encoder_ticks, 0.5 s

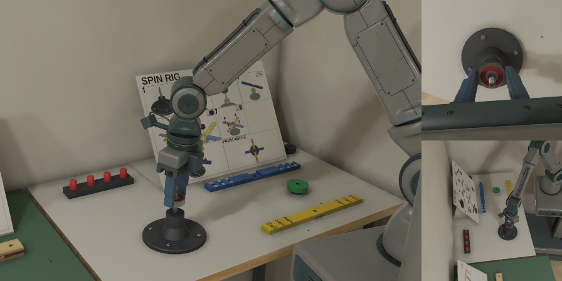R joints -33 30 23 110 -21 39 27, 371 389 98, 8 7 -99, 67 -74 1, 41. Torso joints 484. Camera -607 749 641, 85 -38 -37, -39 -92 5
1667,2386,2313,3295,1812,2488,2357,41,484

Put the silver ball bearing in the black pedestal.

1660,2400,2304,3300,1802,2469,2365,31,484
